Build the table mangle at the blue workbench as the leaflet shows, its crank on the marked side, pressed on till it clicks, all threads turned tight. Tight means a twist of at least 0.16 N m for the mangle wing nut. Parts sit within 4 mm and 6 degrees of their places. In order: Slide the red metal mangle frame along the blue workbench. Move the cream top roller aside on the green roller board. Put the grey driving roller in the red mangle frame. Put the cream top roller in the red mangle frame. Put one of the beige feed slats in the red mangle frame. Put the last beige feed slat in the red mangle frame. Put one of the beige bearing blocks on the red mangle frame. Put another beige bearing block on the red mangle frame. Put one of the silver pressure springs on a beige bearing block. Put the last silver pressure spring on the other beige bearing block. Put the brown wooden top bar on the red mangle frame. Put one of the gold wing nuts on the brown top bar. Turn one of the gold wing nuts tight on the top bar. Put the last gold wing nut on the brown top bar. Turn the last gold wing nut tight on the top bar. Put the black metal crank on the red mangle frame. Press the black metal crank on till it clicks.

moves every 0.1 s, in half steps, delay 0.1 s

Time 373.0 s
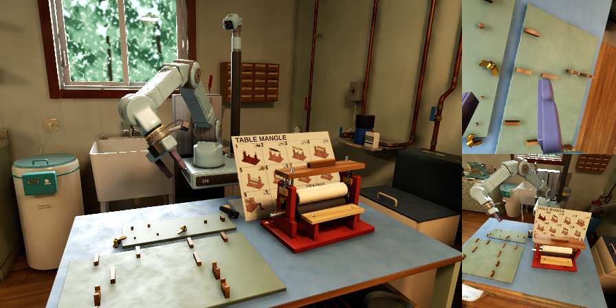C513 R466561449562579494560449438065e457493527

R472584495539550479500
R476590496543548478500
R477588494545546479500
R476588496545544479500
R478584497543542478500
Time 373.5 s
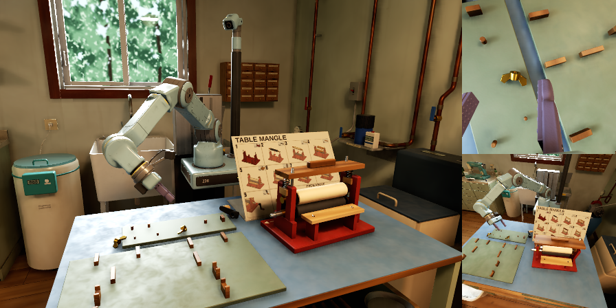C513 R458585447573568493514475404065e451509517

R482568496537534483500
R486552498530526487500
R494528500515514492500
hold
hold
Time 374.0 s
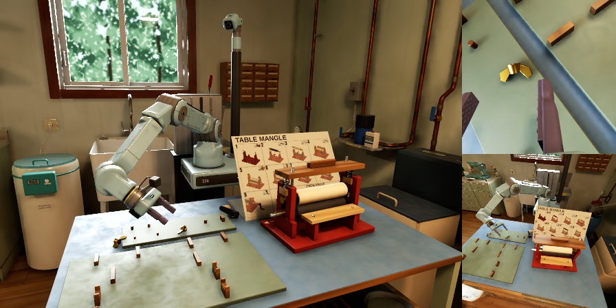C513 R455599447579561492489501401065e446524512

hold
R509514505500500500492
R518528508500502500500
R525532508
R523528506
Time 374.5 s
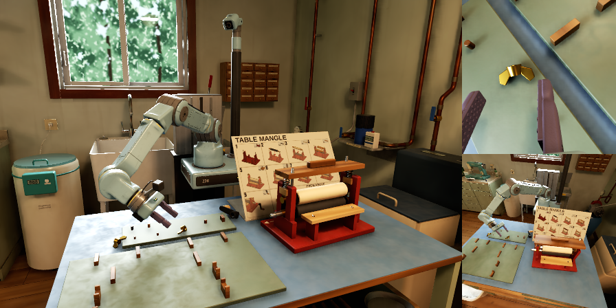C513 R457603448579561491488501401057e447524512

R520522502498500499500e517508493
R521518501
R519514500
R515512501
hold
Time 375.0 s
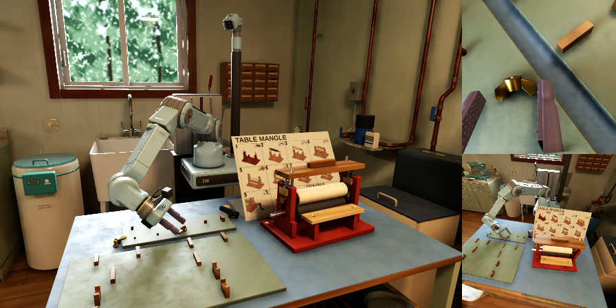C513 R463608448579561490488500401057e451526510

hold
R499500502
R499500502500500500460
R500500500500500500460
R500500500500500500460
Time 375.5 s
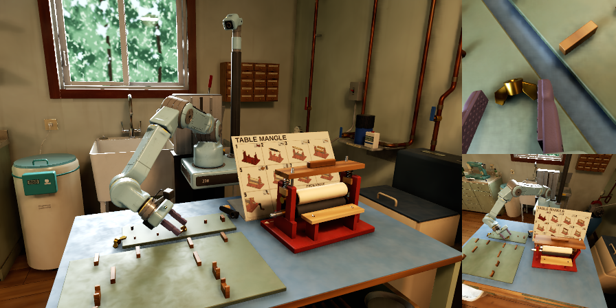C513 R464608449579561491488500401050e451526510

R500500500500500500460
R500500500500500500490
R500500500500500500490
R500500500500500500490
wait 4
R500482500
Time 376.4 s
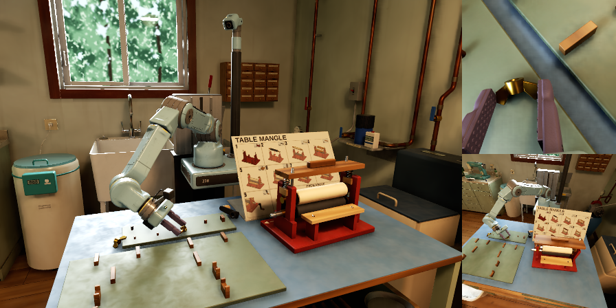C513 R464608449579561490488500401044e451526510

R500460500
R500440500497498501500
R503430499494496504500
R509422499482488509500
R515412499469480517500
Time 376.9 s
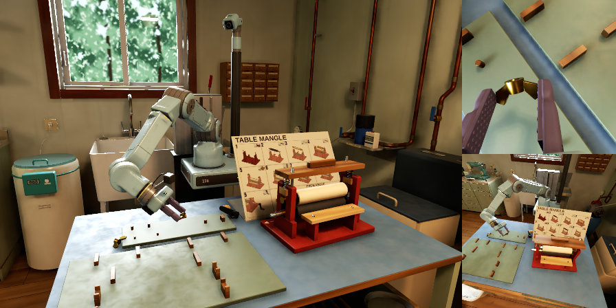C513 R464595448578562490491496401044e453518513

R520398498461472523500
R524386497455468527500
R524386497452466530500
R531386496449464532500
R546396494449464532500
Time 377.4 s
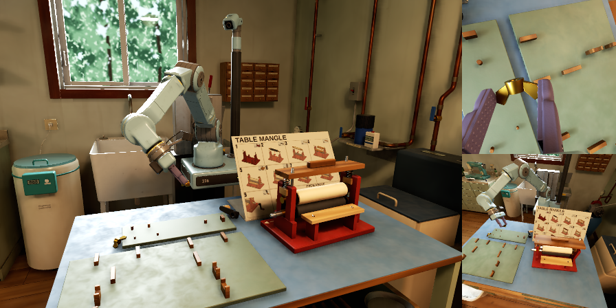C513 R470566448565574482524458413044e460495525

R563412495451466532500
R582432493449466532500
R595454493449466532500
R599478493451468532500
R604490492451470534500
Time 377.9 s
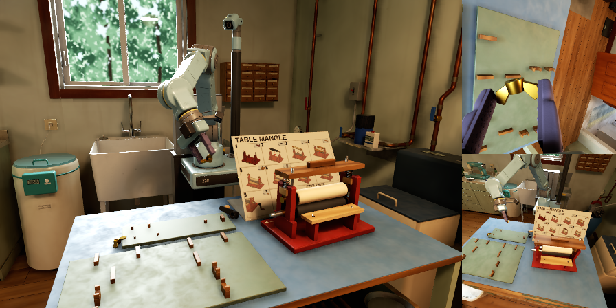C513 R491547446552578464563437454044e473479539

R604496492451470534500
R606498493450470536500
R604498492450472536500
R601500493451472534500
R587502493457478528500
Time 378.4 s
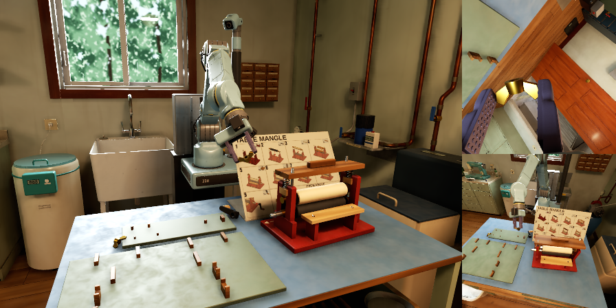C513 R519546445541570442588452504044e484474546

R565504494466484520500e504506493
R556504495471486518500e489510484
R558508496473486518500e470518471
R554512495472488520500e464526461
R561510495468486519500e474532458
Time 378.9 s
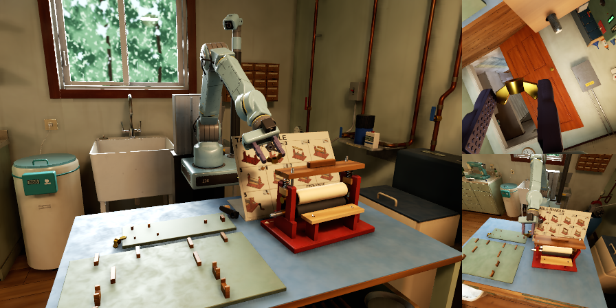C513 R537547444538558428592475529044e483476544

R561514495468488519500e490534461
R552520496469488517500e502534463
R541522497475490513500e507532466
R526516498485494508500e505522478
hold
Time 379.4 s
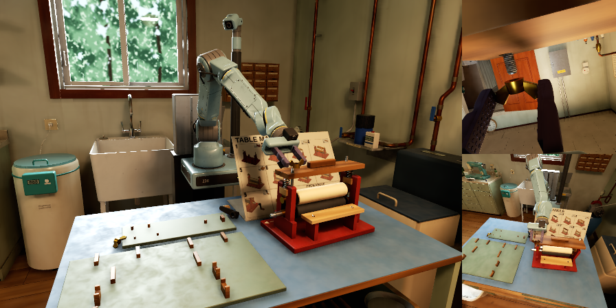C513 R551552443539543418591499542044e482485534

hold
hold
R494498519503500499500
R490496537504502499500
R490496537504502499500
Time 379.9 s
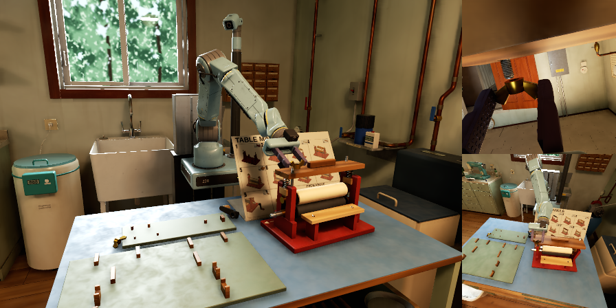C513 R550552446539543418591499542044e481485533

R495504522504500499500
R497512508
R499514504
R500518500
R500520500
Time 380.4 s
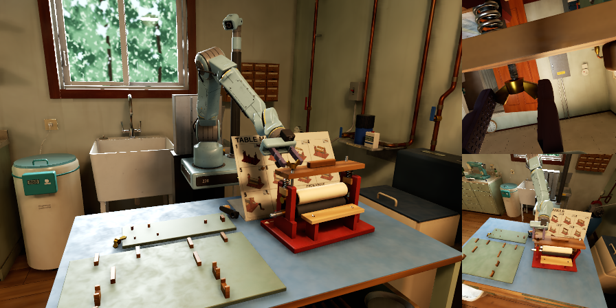C513 R549554450538545419591498542044e480483536

R498514499
hold
hold
R499500497500500500512
hold
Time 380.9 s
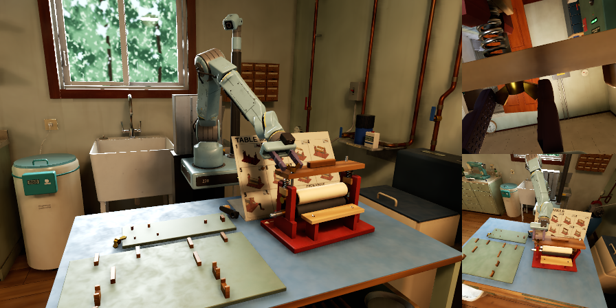C513 R549556450539545419591498542044e480484534

hold
hold
R496502499502500501500
R500502500510490508500
R501502503518482515500
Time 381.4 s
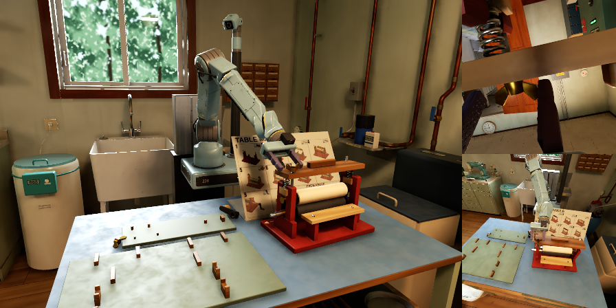C513 R549556450539546420590498543056e480484534

R501500504520478515500
R501498504521476513500
R501496504521476513500
R501494504522474516500
R500496506525472519500e549500512
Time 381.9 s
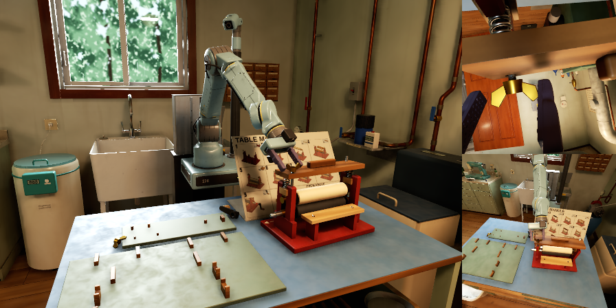C513 R550556451547565440579500562056e488480540

R498498506526470523500e527512494
R494500504527468528500
R494500504528464530500
R496500507527462534500e514538465
R494500506524464535500
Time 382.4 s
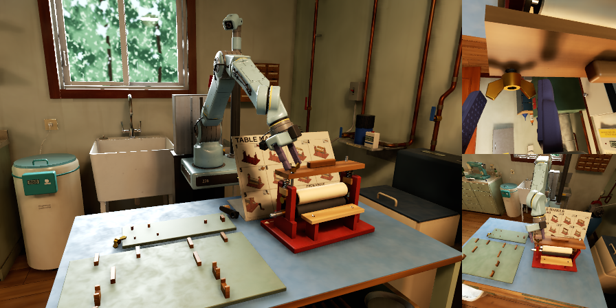C513 R548555452540587472556501583056e497484538

R487500500519470532500
R486502498511480518500
R486504491506490508500
R502500486
R521502480
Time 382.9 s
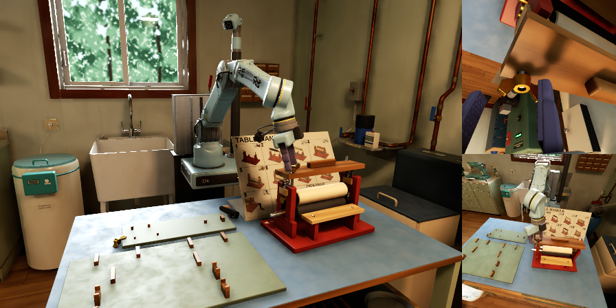C513 R545555451525596489539500592056e500493531

R528502473
R517502468
R502502461
R485502461
R472502470
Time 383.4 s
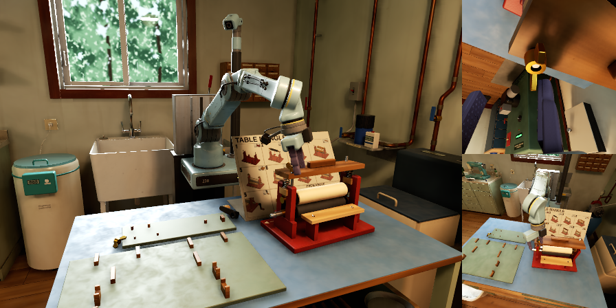C513 R549556443525596490539500592056e504504524

R463500484
R457500503
R460500518
R470500532
R485500539
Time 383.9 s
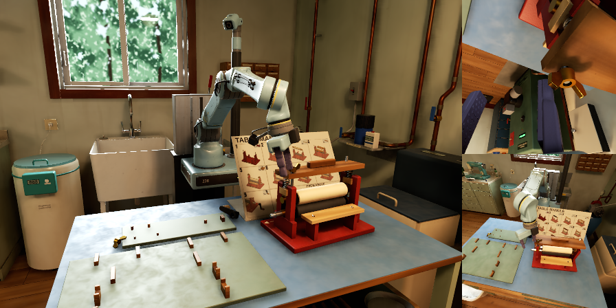C513 R539556443525596489539500592056e499502524

R503500543
R519500538
R534500524
R544500508
R546502490
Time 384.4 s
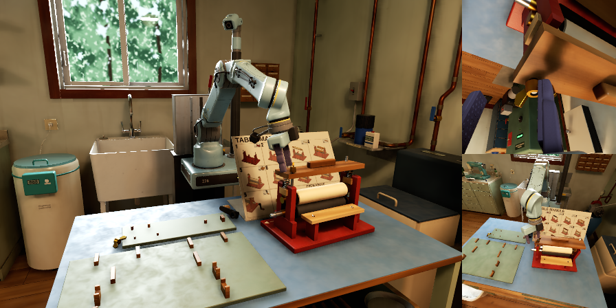C513 R543556451525596489539500592056e498493530

R543500478
R526502466
R505502460
R486500460
R475500467
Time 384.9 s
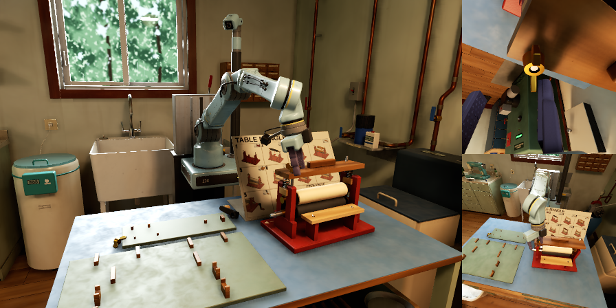C513 R549556444525596490539500592056e504503525

R464502482
R458502499
R459500516
R467500523
R480498515
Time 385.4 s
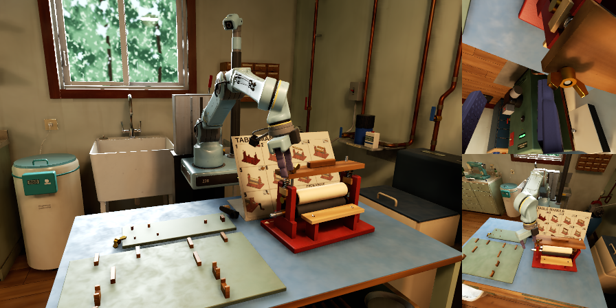C513 R540557442526596489539500592056e499503523

hold
hold
hold
R502500520
R505502537
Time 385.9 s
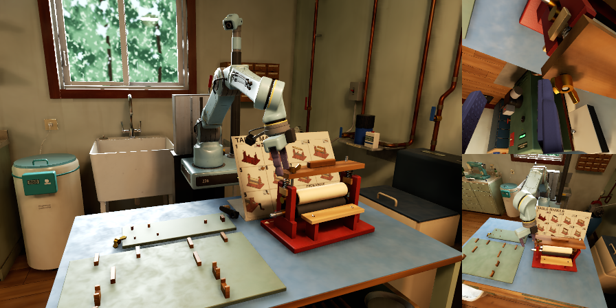C513 R538556444525596489539500592056e497499525

R516500541
R525500532
R539500515
R547500497
R544502481
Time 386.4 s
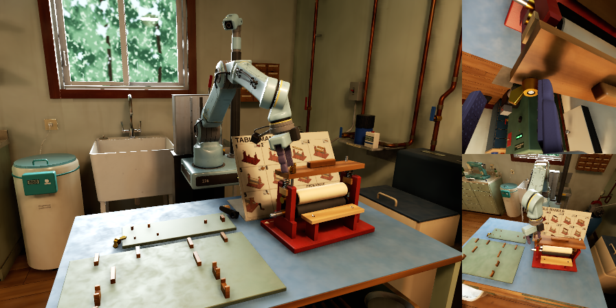C513 R544556451525596489539500592056e498493530

R534502473
R512500464
R494502460
R478502463
R467502472
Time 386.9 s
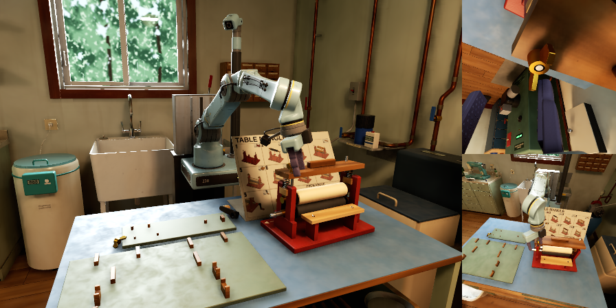C513 R549556443525596490539500592056e503505524

R459502491
R458500507
R465498524
R474500535
R493500542
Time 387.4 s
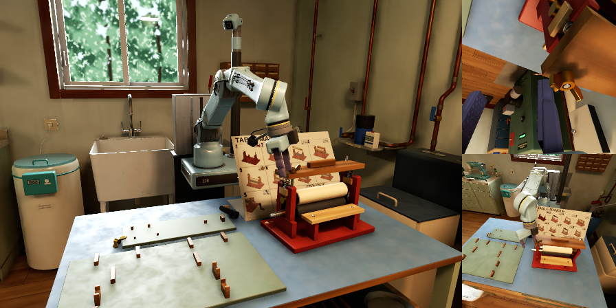C513 R539557443525596489539500592056e498501524

R510500541
R525500532
R538498519
R546500501
R547502486
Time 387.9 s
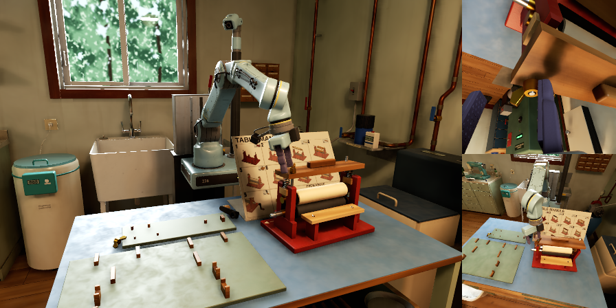C513 R543557451525596489539500592056e498493530

R537502472
R518502464
R496502461
R481500462
R470500471
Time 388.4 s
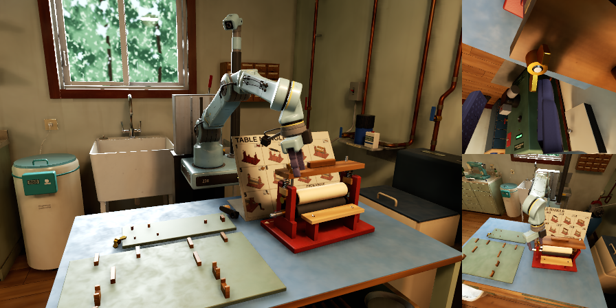C513 R549557443525596490539500592056e503504524

R460502487
R456500505
R460500520
R472500533
R491500541
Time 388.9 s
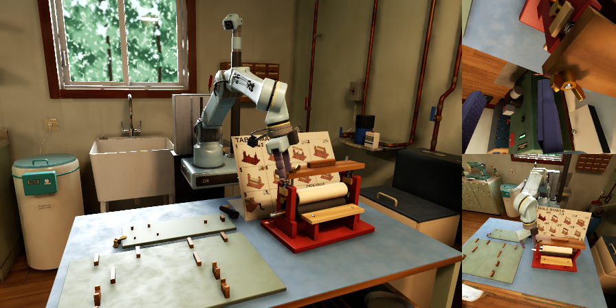C513 R539557443525596489539500592056e498502524

R510500541
R520500536
R526500523
R525500513
R519500513
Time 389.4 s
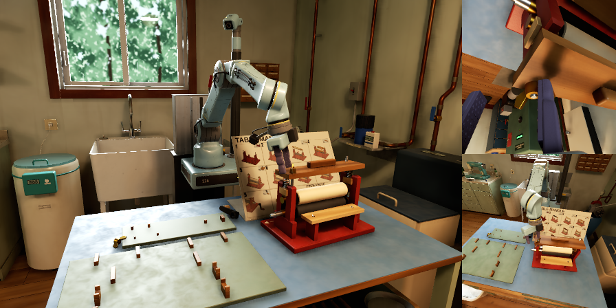C513 R542557451525596489539500592056e497493530

R513500517
R516498509
R520496496
R515498492
hold
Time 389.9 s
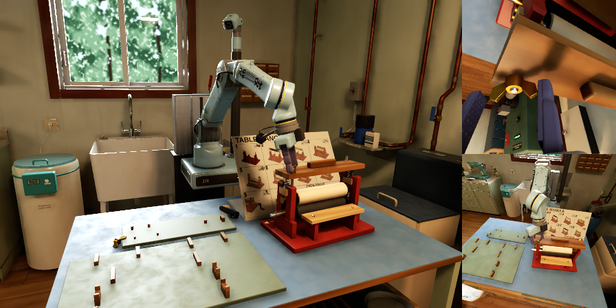C513 R547557453525596489539500592056e500492531

hold
hold
hold
R499500497500514500500
R499500496500526500460
R501500496500520500460
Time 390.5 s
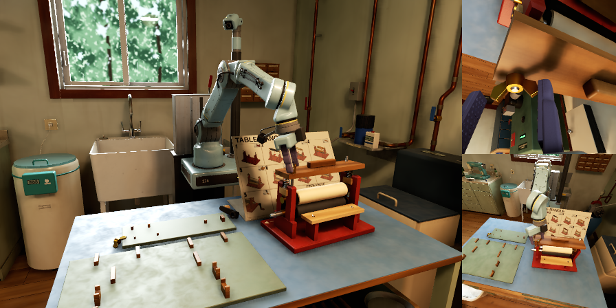C513 R547557453525596488545500589056e500493531

R501500498500508500460
R500500500500502500460
R500500500500500500490
R500500500500500500490
R500500500500502500490
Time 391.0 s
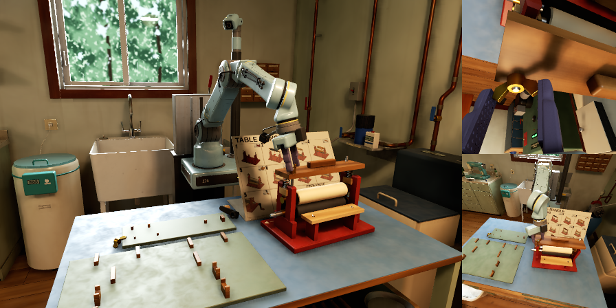C513 R547557452524596486551500586044e501492532

R503500497500518500500
R504500495499536502500
R505500491499550502500
R505500491500556500500
R505500491500552500500
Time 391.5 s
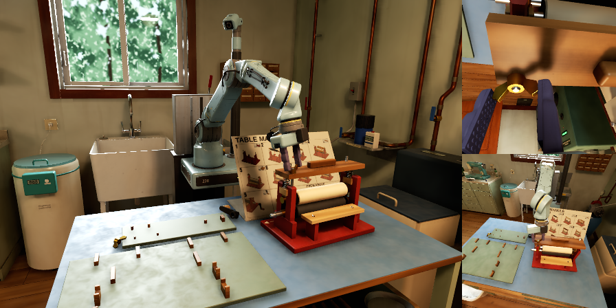C513 R548557451519596480573500568044e505492534

R503500491499546502500
R503500492499540502500
R503500492499534502500
R500500494499528502500
R500500494500526500500
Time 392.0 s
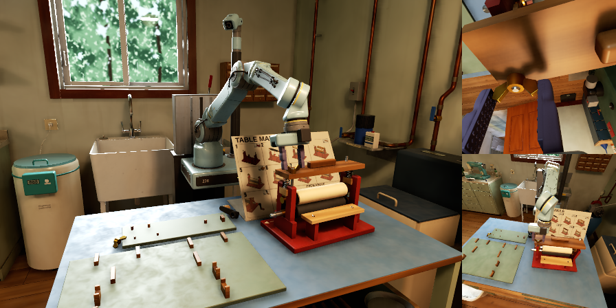C513 R549557449510596475593500537045e512494536

R499498496500518500500
hold
hold
hold
hold
hold
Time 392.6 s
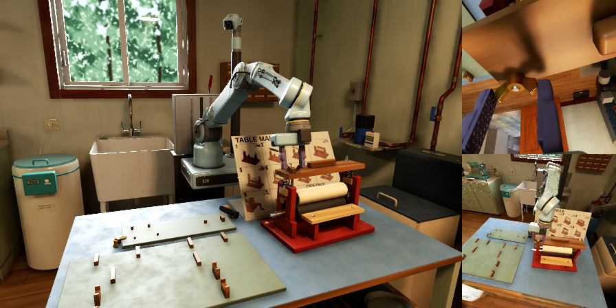C513 R549557449508596474596500528044e514495536

hold
hold
hold
hold
hold
hold
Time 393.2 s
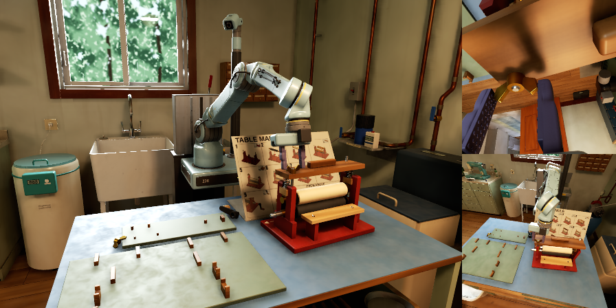C513 R549557449508596474596500528044e514495536

hold
hold
hold
hold
hold
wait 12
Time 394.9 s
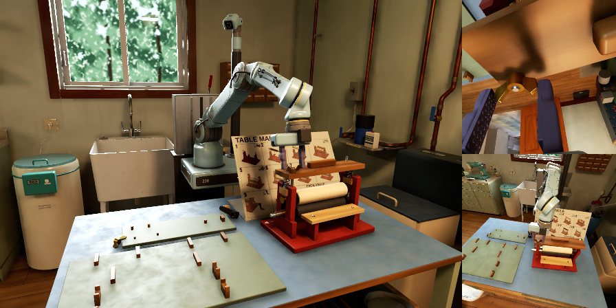C513 R549557449508596474596500528044e514495536

hold
hold
hold
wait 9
R499500502498502499514
hold
